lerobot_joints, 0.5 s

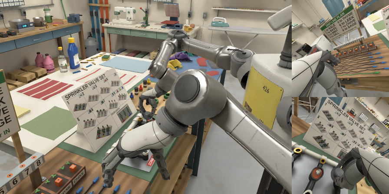R joints 76 70 -77 128 -125 94 -69, 512 -265 971, -1 0 -100, 81 -59 0, 25, tips 15 29 134, 25 70 135, 6 69 135, -11 46 60. L joints 57 86 -32 133 76 -84 61, 560 334 1179, 0 0 -100, -100 0 0, 104, tips 9 10 133, 25 -112 135, 7 -113 135, -11 -113 131. Torso joints 731. Base. Camera 560 716 1567, -4 -89 -46, -100 4 1
{"right_j1.pos": 76.2, "right_j2.pos": 70.5, "right_j3.pos": -76.6, "right_j4.pos": 127.5, "right_j5.pos": -124.8, "right_j6.pos": 93.6, "right_j7.pos": -69.1, "right_grip.pos": 24, "right_thumb_x.pos": 15.0, "right_thumb_y.pos": 28.6, "right_thumb_z.pos": 133.9, "right_index_x.pos": 25.3, "right_index_y.pos": 70.1, "right_index_z.pos": 135.1, "right_middle_x.pos": 6.5, "right_middle_y.pos": 69.4, "right_middle_z.pos": 135.4, "right_ring_x.pos": -10.9, "right_ring_y.pos": 46.3, "right_ring_z.pos": 60.2, "left_j1.pos": 56.6, "left_j2.pos": 86.4, "left_j3.pos": -32.2, "left_j4.pos": 132.9, "left_j5.pos": 75.6, "left_j6.pos": -83.9, "left_j7.pos": 61.3, "left_grip.pos": 100, "left_thumb_x.pos": 8.8, "left_thumb_y.pos": 9.9, "left_thumb_z.pos": 133.1, "left_index_x.pos": 24.9, "left_index_y.pos": -112.5, "left_index_z.pos": 134.8, "left_middle_x.pos": 6.5, "left_middle_y.pos": -112.6, "left_middle_z.pos": 135.3, "left_ring_x.pos": -11.3, "left_ring_y.pos": -113.2, "left_ring_z.pos": 131.3, "t1.pos": 731.1, "forward.pos": 0.0, "left.pos": 0.0, "turn_left.pos": 0.0}

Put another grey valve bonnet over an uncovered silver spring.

{"right_j1.pos": 75.5, "right_j2.pos": 60.6, "right_j3.pos": -77.7, "right_j4.pos": 121.7, "right_j5.pos": -128.5, "right_j6.pos": 94.1, "right_j7.pos": -68.0, "right_grip.pos": 10, "right_thumb_x.pos": 17.0, "right_thumb_y.pos": 50.0, "right_thumb_z.pos": 127.7, "right_index_x.pos": 23.6, "right_index_y.pos": 58.8, "right_index_z.pos": 131.5, "right_middle_x.pos": 6.0, "right_middle_y.pos": 59.6, "right_middle_z.pos": 131.2, "right_ring_x.pos": -10.9, "right_ring_y.pos": 45.5, "right_ring_z.pos": 60.9, "left_j1.pos": 56.5, "left_j2.pos": 86.5, "left_j3.pos": -32.1, "left_j4.pos": 133.0, "left_j5.pos": 75.7, "left_j6.pos": -83.8, "left_j7.pos": 61.4, "left_grip.pos": 100, "left_thumb_x.pos": 8.8, "left_thumb_y.pos": 9.9, "left_thumb_z.pos": 133.1, "left_index_x.pos": 24.9, "left_index_y.pos": -112.5, "left_index_z.pos": 134.8, "left_middle_x.pos": 6.5, "left_middle_y.pos": -112.5, "left_middle_z.pos": 135.3, "left_ring_x.pos": -11.3, "left_ring_y.pos": -113.2, "left_ring_z.pos": 131.3, "t1.pos": 731.2, "forward.pos": 0.0, "left.pos": 0.0, "turn_left.pos": 0.0}
